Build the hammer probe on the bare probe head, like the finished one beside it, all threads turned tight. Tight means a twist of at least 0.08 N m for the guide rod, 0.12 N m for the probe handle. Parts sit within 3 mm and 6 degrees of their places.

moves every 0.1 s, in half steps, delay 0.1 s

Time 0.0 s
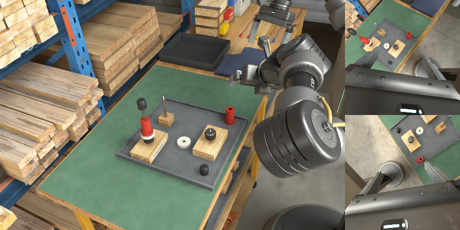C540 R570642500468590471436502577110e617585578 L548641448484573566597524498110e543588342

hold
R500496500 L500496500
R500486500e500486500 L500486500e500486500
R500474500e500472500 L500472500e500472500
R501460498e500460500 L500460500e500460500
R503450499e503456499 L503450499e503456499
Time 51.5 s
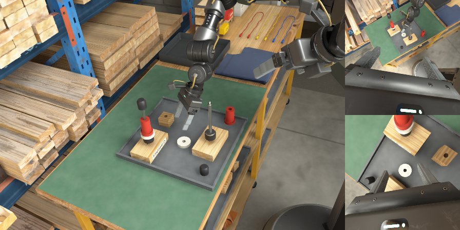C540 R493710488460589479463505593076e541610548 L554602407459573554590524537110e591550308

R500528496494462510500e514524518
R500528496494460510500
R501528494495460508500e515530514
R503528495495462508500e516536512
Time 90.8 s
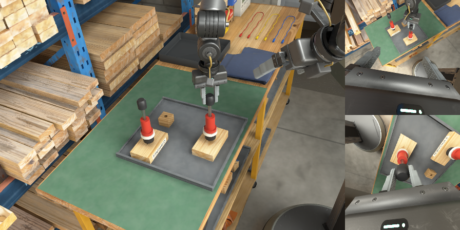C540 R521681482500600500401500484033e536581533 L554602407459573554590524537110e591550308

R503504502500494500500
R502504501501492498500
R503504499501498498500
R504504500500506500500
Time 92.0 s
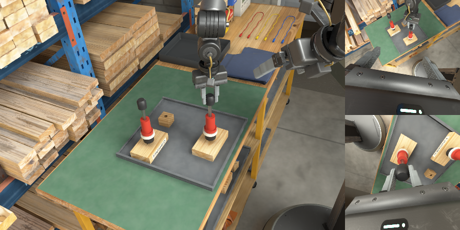C540 R522680481500600500401500483033e536581533 L554602407459573554590524537110e591550308

R501506498500496500500
R502504497500492500500
R501504498500496500500
R498504499500504500500
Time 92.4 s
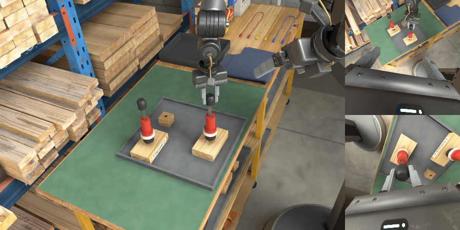C540 R521680481500600500402500481033e536581533 L554602407459573554590524537110e591550308

R499504497500508500500
R501504498
R500504500500498500500
R500504500500492500500
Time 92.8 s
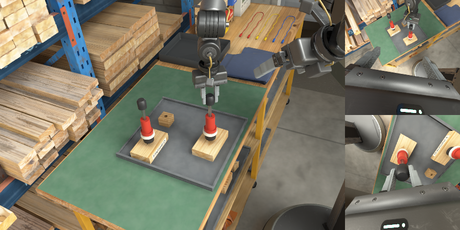C540 R521681481500600500401500485033e536581533 L554602407459573554590524537110e591550308

hold
R500504500500500500500
R503504499500506500500
R504504500500506500500
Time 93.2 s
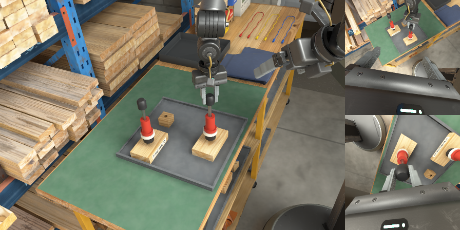C540 R521681481500600500402500482033e536581533 L554602407459573554590524537110e591550308

R503504499500500500500
R501504498501494498500
R504504498
R504504498500500500500
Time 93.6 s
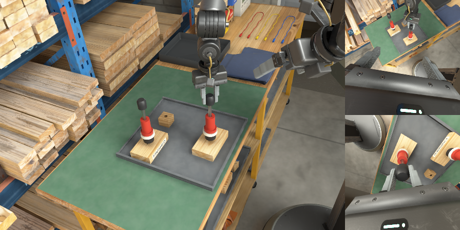C540 R521681481500600500402500482033e536581533 L554602407459573554590524537110e591550308

R503504495500504500500
R500504496501506498500
R499504497501502498500
R497504498500496500500
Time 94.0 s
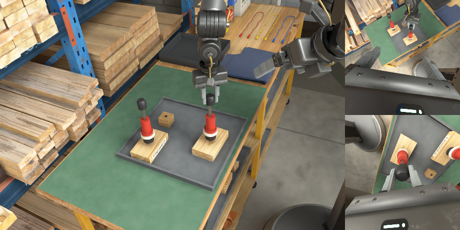C540 R522680481500600500401500484033e536581532 L554602407459573554590524537110e591550308

R498504496500492500500
R498504496500496500500
R495504497500504500500
R494504499500508500500
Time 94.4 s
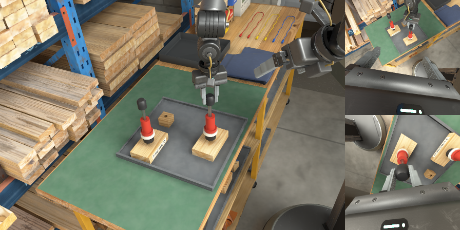C540 R521681481500600500402500482033e536581532 L554602407459573554590524537110e591550308

R496504500500504500500
R497504501500496500500
R496502500500492500500
R496504502
